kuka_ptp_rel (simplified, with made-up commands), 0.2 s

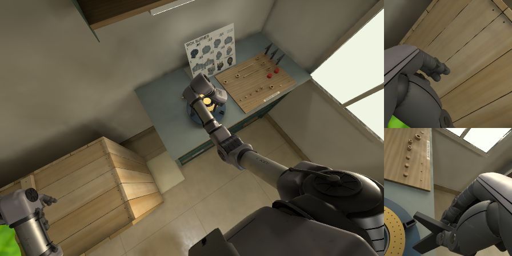R joints 28 1 69 -35 -112 107, 500 -380 242, 0 -1 -100, -45 -89 1, 2, tips 15 37 124, 21 55 125, 5 54 126, -12 42 56, -28 40 51. L joints 12 37 99 23 -105 0, 410 524 292, -54 21 -81, -84 -13 52, 96, tips 15 12 123, 26 -105 124, 5 -106 125, -16 -106 122, -40 -102 103. Torso joints 786. Base. Camera 207 -29 943, 31 -19 -93, -53 -85 0

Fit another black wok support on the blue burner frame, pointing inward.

R: PTP_REL {A1 -0.05, A2 -0.05, A3 0.04, A4 -0.01, A5 -0.01, A6 0.01}
R: GRIP(0.0)
L: PTP_REL {A1 -0.05, A2 0.09, A3 0.02, A4 0.07, A5 0.02, A6 0.02}
SET_base({forward -6.1, left 28.6, turn_left 0.01})
